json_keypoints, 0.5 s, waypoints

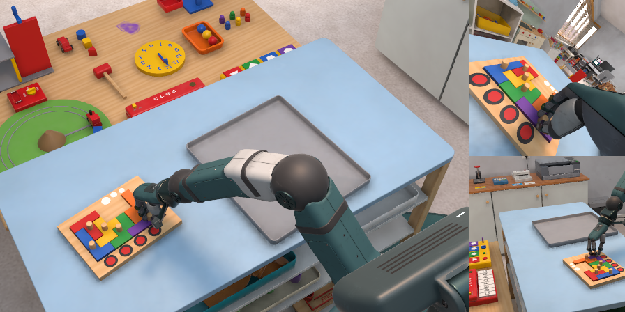R 650 120 40, 3 4 -100, 100 5 3, 6, tips 15 35 124, 24 55 125, 7 58 125. Base. Camera -84 586 1277, 44 -47 -77, -73 -69 0
{"arm": {"points": [646.6, 114.9, 160.2, 636.6, 119.4, 40.0, 662.8, 120.8, 40.7], "thumb": [14.6, 34.9, 124.2], "index": [24.4, 54.6, 125.4], "middle": [6.5, 57.6, 125.5]}, "base": [0.0, 0.0, 0.000]}

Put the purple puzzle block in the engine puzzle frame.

{"arm": {"points": [646.6, 115.0, 160.3, 634.0, 119.2, 40.0, 665.4, 120.9, 40.9], "thumb": [14.6, 31.5, 124.3], "index": [24.3, 58.1, 125.7], "middle": [6.6, 61.1, 125.9]}, "base": [0.1, 0.0, 0.000]}
